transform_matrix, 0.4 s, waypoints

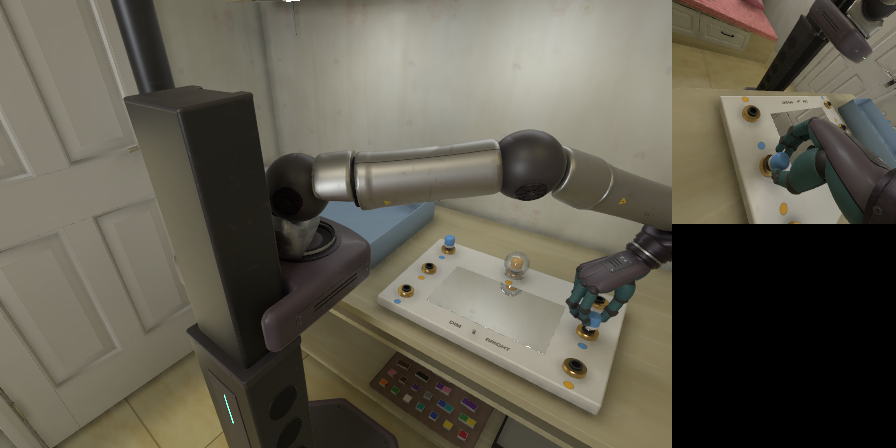R 392 -445 77, 0 0 -100, -65 76 0, 21, tips 14 28 125, 24 65 125, 6 64 125, -10 40 66, -21 39 59. Base. Camera -309 -426 606, 64 59 -49, 65 -75 -5
matrix: -0.764 -0.645 0.004 0.392 -0.645 0.764 -0.002 -0.445 -0.001 -0.004 -1.000 0.077; gripper: 0.021; thumb: 0.014 0.028 0.125; index: 0.024 0.065 0.125; middle: 0.006 0.064 0.125; ring: -0.010 0.040 0.066; little: -0.021 0.039 0.059
base: 0.000 0.000 0.000

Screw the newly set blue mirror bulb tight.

matrix: -0.838 -0.546 0.001 0.392 -0.546 0.838 -0.001 -0.445 -0.001 -0.001 -1.000 0.077; gripper: 0.004; thumb: 0.016 0.046 0.119; index: 0.022 0.057 0.123; middle: 0.005 0.056 0.122; ring: -0.010 0.040 0.063; little: -0.021 0.039 0.057
